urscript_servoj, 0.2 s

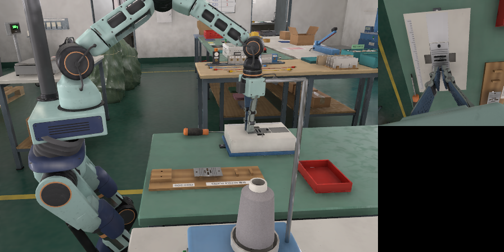R joints -9 53 -35 82 33 57 150, 596 -129 80, 0 1 -100, -8 -100 -1, 8. Torso joints 360. Base. Camera 80 -1041 480, 28 89 -36, 95 -31 -2
servoj([-0.1506, 0.9174, -0.6072, 1.4241, 0.5815, 0.9884, 2.6199])
rq_move(241)
set_torso([0.360])
set_base([0.000, 0.000, 0.0000])

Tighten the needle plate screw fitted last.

servoj([-0.1768, 0.9332, -0.6548, 1.4249, 0.6294, 1.0025, 2.8264])
rq_move(255)
